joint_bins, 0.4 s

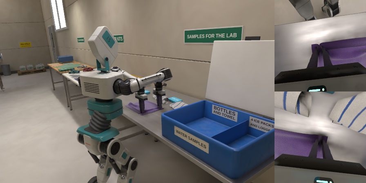R joints 104 38 -119 90 -78 70 68, 506 -221 20, 1 0 -100, -35 -94 0, 17. L joints 97 -15 -105 83 -81 74 -104, 335 -147 19, 0 0 -100, 34 94 0, 19. Torso joints 300. Base. Camera -962 -1156 687, 75 60 -28, 61 -79 -7

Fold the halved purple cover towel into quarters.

128 128 128 129 127 128 129 29 128 127 128 127 128 129 128 29 128 128 128 128
